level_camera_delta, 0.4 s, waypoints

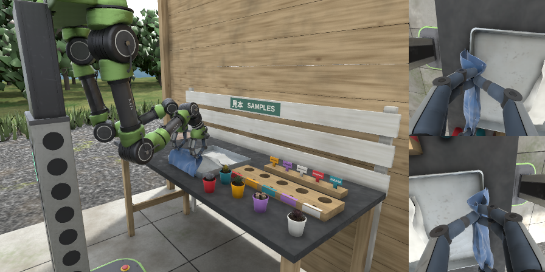R -39 421 1247, -9 99 -7, -80 -11 -59, 0, tips 0 -5 141, 12 7 144, -12 7 144. L -144 421 1389, -9 99 -7, 80 12 59, 0, tips 0 3 141, 12 -7 146, -12 -11 144. Base. Camera 1320, 0 25 97, 100 1 0

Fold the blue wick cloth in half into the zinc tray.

R502502500500500500500t500520488i500483491m500482491 L502500500500500499500t500481489i500523488m500515493 B500500500
